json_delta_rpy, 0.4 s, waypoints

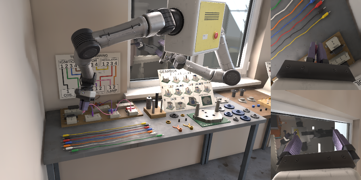R 283 -63 1185, 85 20 48, -52 38 76, 94. L 351 497 887, -10 34 -94, 95 31 1, 9. Base. Camera -616 1082 1411, 65 -67 -35, -71 -70 3

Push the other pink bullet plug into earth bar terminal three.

{"right": {"position": {"x": 0.1, "y": -0.2, "z": 0.0}}, "left": {"position": {"x": -5.8, "y": -23.1, "z": 5.4}, "rotation": {"roll": -19.1, "pitch": -5.8, "yaw": 18.0}, "grip": 0.00}, "base": {"forward": 0.0, "left": -0.1, "turn_left": 0.0}}
